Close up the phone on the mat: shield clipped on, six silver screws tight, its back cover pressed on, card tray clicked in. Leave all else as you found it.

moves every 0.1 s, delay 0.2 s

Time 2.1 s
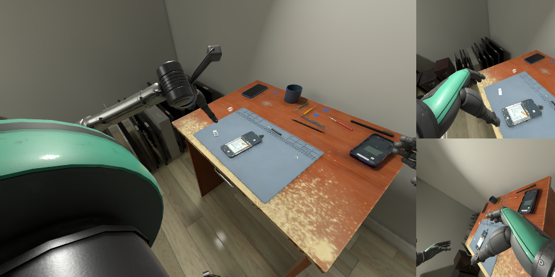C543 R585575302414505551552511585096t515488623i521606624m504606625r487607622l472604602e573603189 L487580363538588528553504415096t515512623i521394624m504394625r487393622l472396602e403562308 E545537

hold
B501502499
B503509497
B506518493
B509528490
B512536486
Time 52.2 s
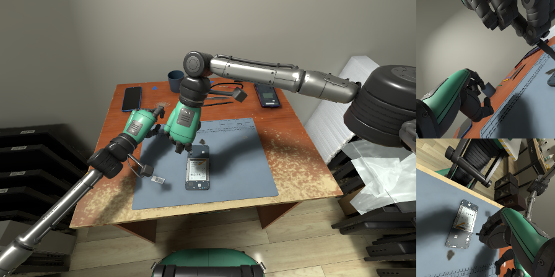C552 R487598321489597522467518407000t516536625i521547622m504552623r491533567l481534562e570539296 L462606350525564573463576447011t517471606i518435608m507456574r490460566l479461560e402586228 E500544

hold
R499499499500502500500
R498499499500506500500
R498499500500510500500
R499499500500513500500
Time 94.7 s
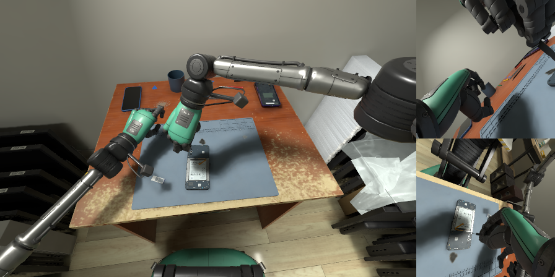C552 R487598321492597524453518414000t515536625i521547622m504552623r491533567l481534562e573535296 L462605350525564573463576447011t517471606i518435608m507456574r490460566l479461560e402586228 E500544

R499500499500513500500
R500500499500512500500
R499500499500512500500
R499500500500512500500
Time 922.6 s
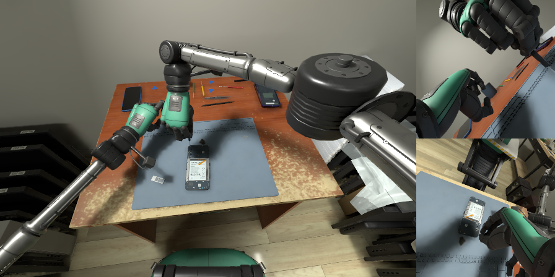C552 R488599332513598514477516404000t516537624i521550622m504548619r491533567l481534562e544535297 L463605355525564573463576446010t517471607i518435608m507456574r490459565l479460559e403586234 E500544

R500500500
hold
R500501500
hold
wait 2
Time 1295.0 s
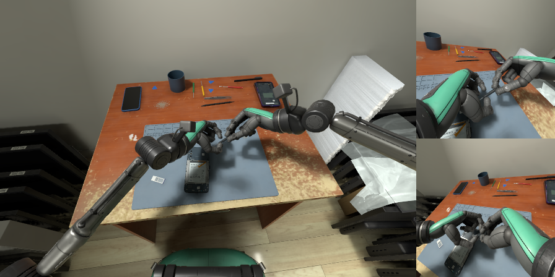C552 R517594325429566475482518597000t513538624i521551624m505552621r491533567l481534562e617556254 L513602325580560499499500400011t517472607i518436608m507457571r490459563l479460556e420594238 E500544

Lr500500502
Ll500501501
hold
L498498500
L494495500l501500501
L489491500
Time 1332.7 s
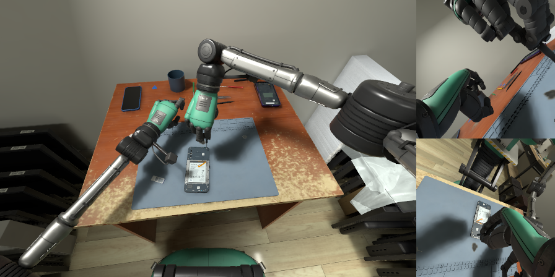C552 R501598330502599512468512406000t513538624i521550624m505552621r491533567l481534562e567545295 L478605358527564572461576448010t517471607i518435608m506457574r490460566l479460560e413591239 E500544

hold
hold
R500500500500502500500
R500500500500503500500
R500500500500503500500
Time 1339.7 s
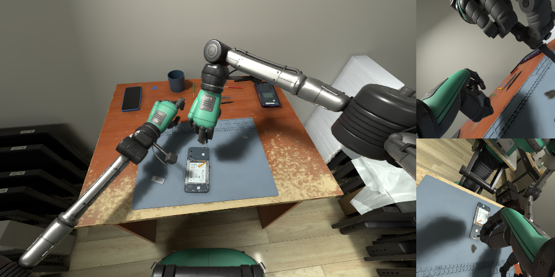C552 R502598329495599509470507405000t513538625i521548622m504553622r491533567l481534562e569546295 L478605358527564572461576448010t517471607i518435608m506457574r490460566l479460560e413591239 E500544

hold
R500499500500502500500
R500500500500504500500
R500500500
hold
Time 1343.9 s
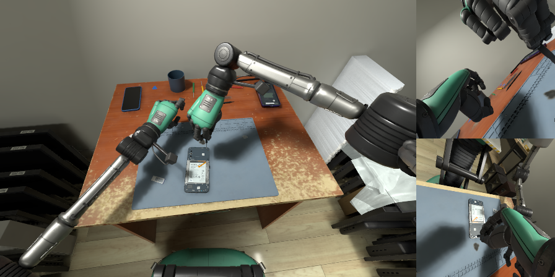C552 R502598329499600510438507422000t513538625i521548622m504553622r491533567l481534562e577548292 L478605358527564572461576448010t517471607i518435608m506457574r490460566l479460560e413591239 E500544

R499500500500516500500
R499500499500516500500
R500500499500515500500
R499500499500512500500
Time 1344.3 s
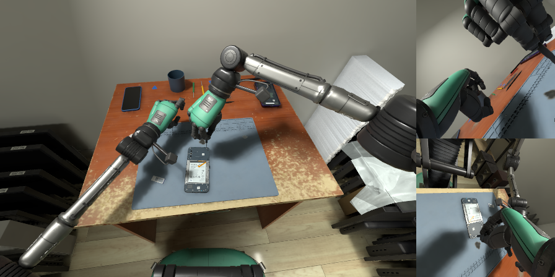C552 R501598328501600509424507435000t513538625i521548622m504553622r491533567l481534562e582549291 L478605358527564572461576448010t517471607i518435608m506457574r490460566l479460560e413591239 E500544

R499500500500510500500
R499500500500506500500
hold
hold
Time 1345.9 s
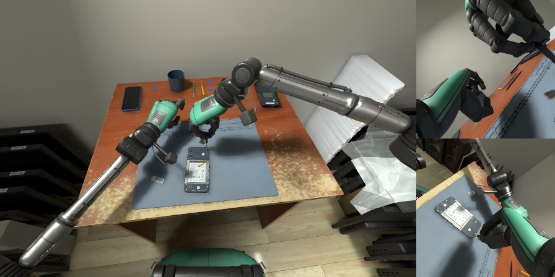C552 R500598328508599507400508496000t513538625i521548622m504553622r491533567l481534562e592548286 L478605358527564572461576448010t517471607i518435608m506457574r490460566l479460560e413591239 E500544

R499500501500518500500
R499500500500517500500
R499500500500515500500
R500501500500511500500
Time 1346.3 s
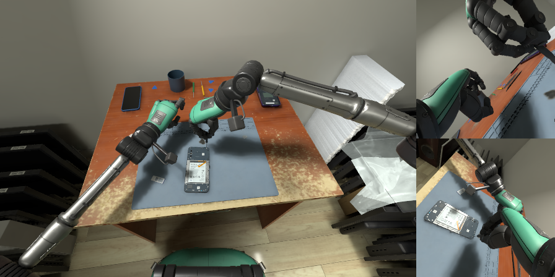C552 R500598329509600504403508523000t513538625i521548622m504553622r491533567l481534562e594548285 L478605358527564572461576448010t517471607i518435608m506457574r490460566l479460560e413591239 E500544

R500501500500506500500
hold
hold
R499500500500504500500
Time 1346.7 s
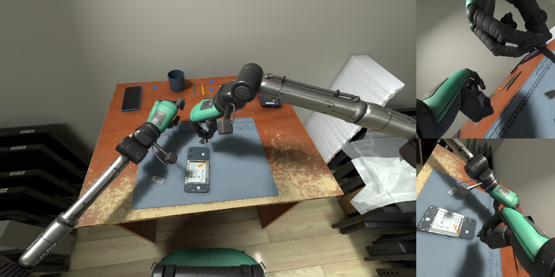C552 R500598329509600503406508533000t513538625i521548622m504553622r491533567l481534562e594548284 L478605358527564572461576448010t517471607i518435608m506457574r490460566l479460560e413591239 E500544

R499500500500509500500
R499500500500513500500
R499500501500516500500e499498501
R500501501500517500500
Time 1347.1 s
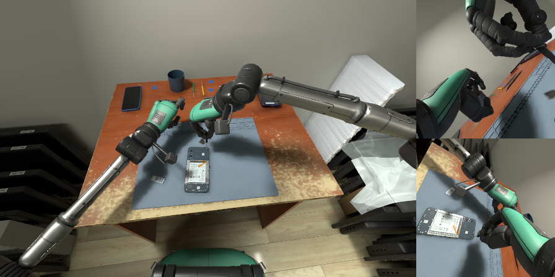C552 R500598329509600503409508540000t513538625i521548622m504553622r491533567l481534562e594549284 L478605358527564572461576448010t517471607i518435608m506457574r490460566l479460560e413591239 E500544

R500500501500517499500
R500501500500517499500
R499501501500517500500
R499500501500517500500
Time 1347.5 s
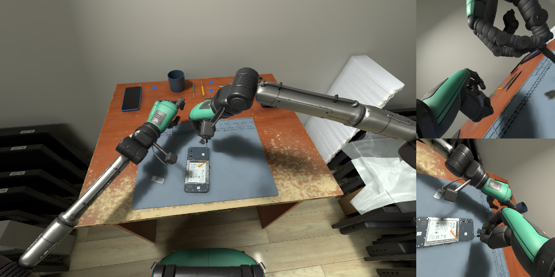C552 R500598329510599500421508561000t513538625i521548622m504553622r491533567l481534562e593549285 L478605358527564572461576448010t517471607i518435608m506457574r490460566l479460560e413591239 E500544

R500500501499517500500
R500501501499518500500
R500501501500518500500
R500501501500517499500
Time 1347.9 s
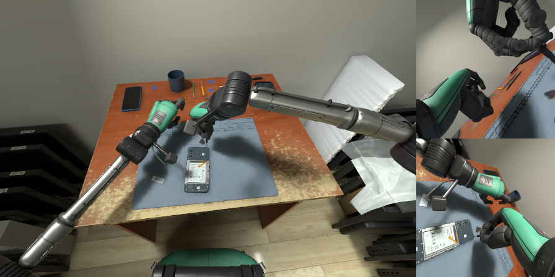C552 R499598329510599497437508578000t513538625i521548622m504553622r491533567l481534562e591550286 L478605358527564572461576448010t517471607i518435608m506457574r490460566l479460560e413591239 E500544

R500500501500516499500
R500501501500514499500
R500501501500512500500e494499503
hold
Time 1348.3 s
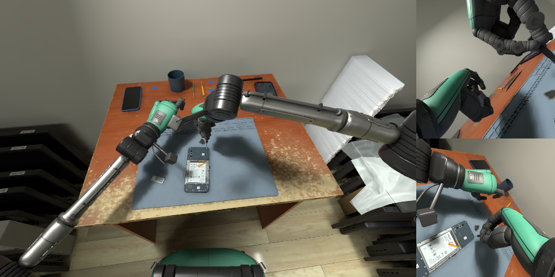C552 R499598330509599495458508590000t513538625i521548622m504553622r491533567l481534562e587552287 L478605359527564572461576448010t517471607i518435608m506457574r490460566l479460560e413591239 E500544

hold
hold
hold
hold
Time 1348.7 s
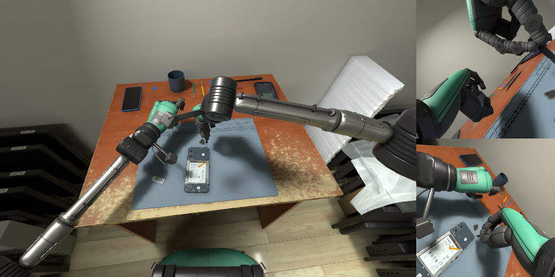C552 R499599330509599494465508593000t513538625i521548622m504553622r491533567l481534562e587551288 L478605359527564572461576448010t517471607i518435608m506457574r490460566l479460560e413591239 E500544

R500501500500504500500
R501501501500509500500
R501501501500513499500
R500501501499515499500
R500501501499517500500
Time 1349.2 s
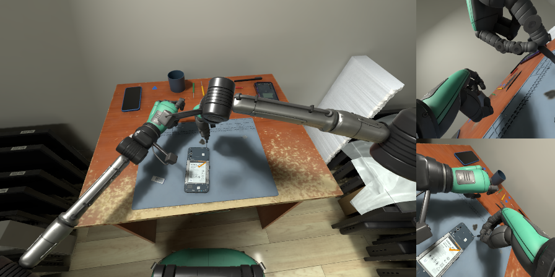C552 R499599330508599494475508597000t513538625i521548622m504553622r491533567l481534562e585552288 L478605359527564572461576448010t517471607i518435608m506457574r490460566l479460560e413591239 E500544

R500501501500517500500
R501501501500517499500
R500501500500517499500
R501501501500518500500
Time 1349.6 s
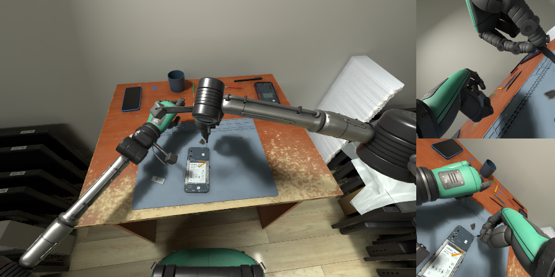C552 R499599331507599492498508600000t513538625i521548622m504553622r491533567l481534562e580554289 L478605359527564572461576448010t517471607i518435608m506457574r490460566l479460560e413591239 E500544

R501501501500518500500
R501501501499517500500e487501504
R500501500499517499500
R501501500499517499500
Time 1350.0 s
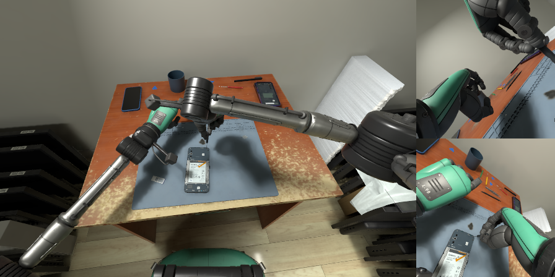C552 R500598331504599490523509597000t513538625i521548622m504553622r491533567l481534562e575555290 L478605359527564572461576448010t517471607i518435608m506457574r490460566l479460560e413591239 E500544

R501501500500517500500
R501501500500514500500
R500501500500511500500
R500501500499507500500
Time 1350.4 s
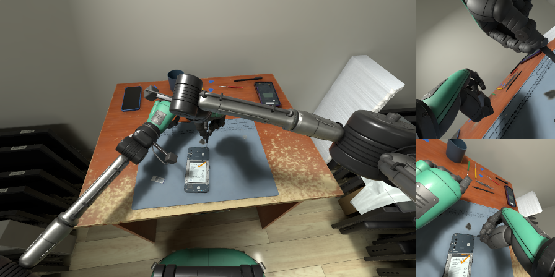C552 R500598331502599490544509589000t513538625i521548622m504553622r491533567l481534562e570556291 L478605358527564572461576448010t517471607i518435608m506457574r490460566l479460560e413591239 E500544

hold
hold
hold
R500501500500504499500e497494503
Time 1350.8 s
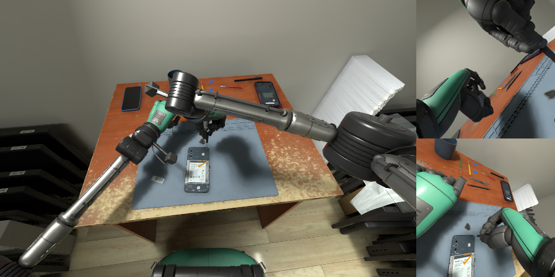C552 R500598331501599489550509586000t513538625i521548622m504553622r491533567l481534562e568557291 L478605358527564572461576448010t517471607i518435608m506457574r490460566l479460560e413591239 E500544

R499501500500509499500e494489505
R500501500500514500500e491487506
R501501500500517500500e490489506
R501501501499519500500e489490505
R501501501499520500500e488490505
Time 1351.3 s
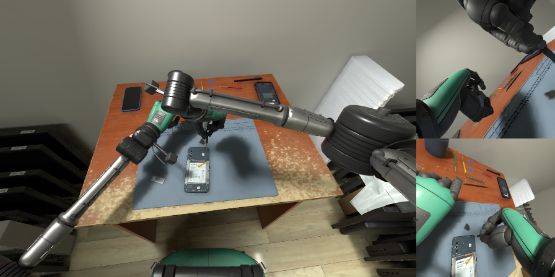C552 R500599331500599489561508578000t513538625i521548622m504553622r491533567l481534562e565552293 L478605359527564572461576448010t517471607i518435608m506457574r490460566l479460560e413591239 E500544

R501500501500520500500e489486505
R501501500500520500500e490484506
R501500500500519500500e490483506
R501500500499519500500e490485505
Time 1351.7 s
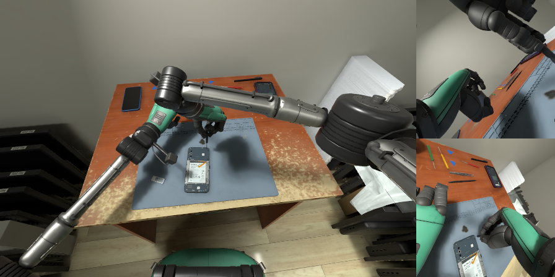C552 R500599332497599490580508559000t513538625i521548622m504553622r491533567l481534562e561547296 L478605359527564572461576448010t517471607i518435608m506457574r490460566l479460560e413591239 E500544

R501500500499516500500e491488503
R501501500500513500500e493491502
R500500500500507500500
hold
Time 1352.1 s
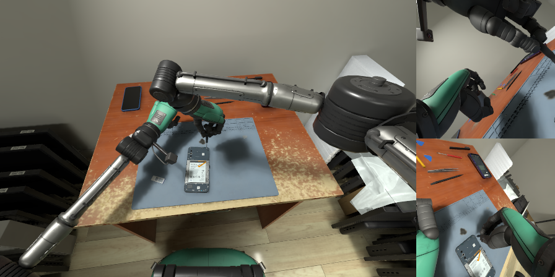C552 R501598332495599490592509537000t513538625i521548622m504553622r491533567l481534562e558542297 L478605359527564572461576448010t517471607i518435608m506457574r490460566l479460560e413591239 E500544

hold
R500501500500500500500
hold
R500500499
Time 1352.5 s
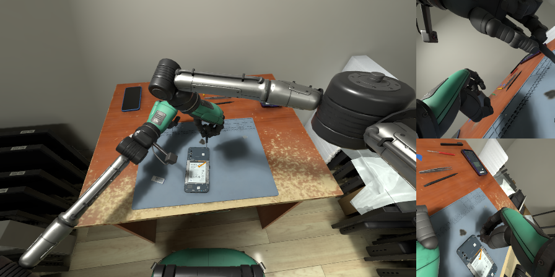C552 R501598332494599490594509533000t513538625i521548622m504553622r491533567l481534562e557542297 L478605359527564572461576448010t517471607i518435608m506457574r490460566l479460560e413591239 E500544

R500499499499501500500
R500498500499500500500e500494501
R500497500500495500500e502490502
R499497501501486500500e506482503
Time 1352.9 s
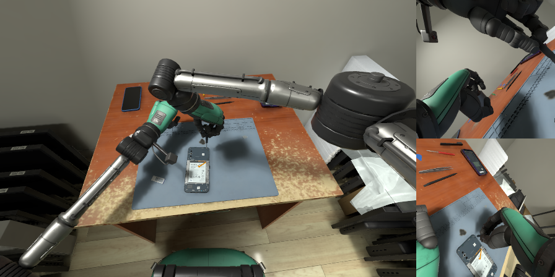C552 R501598332494599489594509532000t513538625i521548622m504553622r491533567l481534562e557541297 L478605359527564572461576448010t517471607i518435608m506457574r490460566l479460560e413591239 E500544

R498498500501475500500e510474503
R497498500500463500500e517473502
R497498499500451501500
R497500498500444501500
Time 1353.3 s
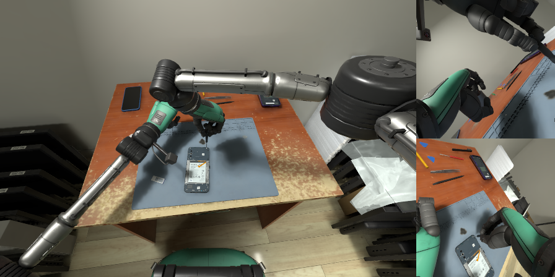C552 R500598332497599489584508554000t513538625i521548622m504553622r491533567l481534562e561532298 L478605358527564572461576448010t517471607i518435608m506457574r490460566l479460560e413591239 E500544

R498499497501441501500
R498499496501441500500
R498499496501441501500e541492488
R499500496500441501500e540492486
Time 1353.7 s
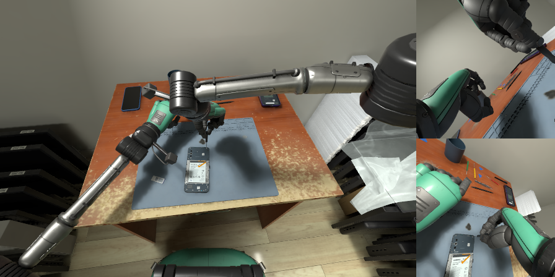C552 R500597331505599490522509597000t513538625i521548622m504553622r491533567l481534562e576528296 L478605358527564572461576448010t517471607i518435608m506457574r490460566l479460560e413591239 E500544

R500499496500441501500e535493486
R501499496500443501500e529496487
R501499498500448501500e521497490
R501499499500452502500
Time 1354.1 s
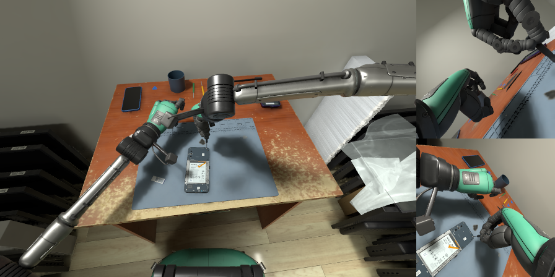C552 R499598329511599496444509582000t513538625i521548622m504553622r491533567l481534562e589526291 L478605359527564572461576448010t517471607i518435608m506457574r490460566l479460560e413591239 E500544

R502500499500454502500
R502499499500455501500
R503499499500455501500
R503500499500451501500e491527503
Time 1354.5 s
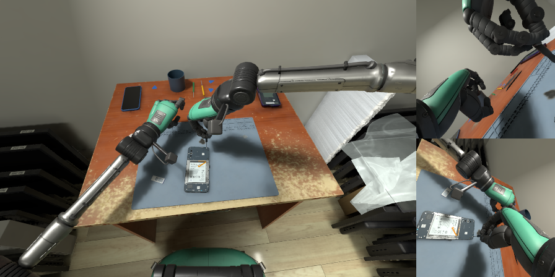C553 R500597328510599505403508522000t513538625i521548622m504553622r491533567l481534562e593527289 L478605358527564572461576448010t517471607i518435608m506457574r490460566l479460560e413591239 E500544

R504500499500447501500
R503500499500443501500
R503500500500441500500
R503501501501440500500e457503515
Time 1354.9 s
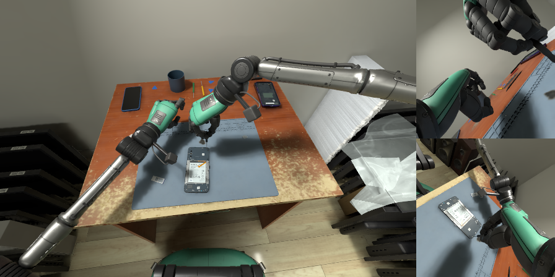C552 R501597328503599510412507453000t513538625i521548622m504553622r491533567l481534562e587536291 L478605358527564572461576448010t517471607i518435608m506457574r490460566l479460560e413591239 E500544

R503500502501442500500
R503500503501450500500e459494511
R502499502500462500500
R501500501
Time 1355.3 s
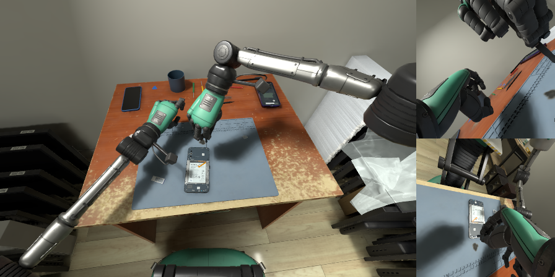C552 R502598329494599509470507405000t513538625i521548622m504553622r491533567l481534562e570537296 L478605358527564572461576448010t517471607i518435608m506457574r490460566l479460560e413591239 E500544

R500501500500496499500
R501502500501505499500e502497500
R500501500501506499500
R500500500500504499500
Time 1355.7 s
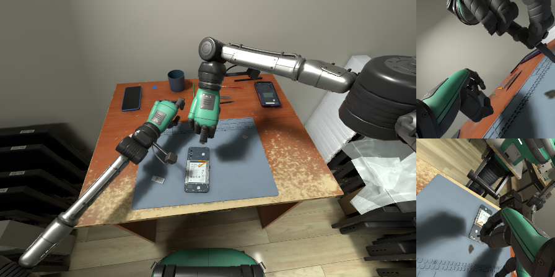C552 R502598329493599508485507401000t513538625i521548622m504553622r491533567l481534562e567536297 L478605358527564572461576448010t517471607i518435608m506457574r490460566l479460560e413591239 E500544

R500501499500502500500
hold
hold
hold
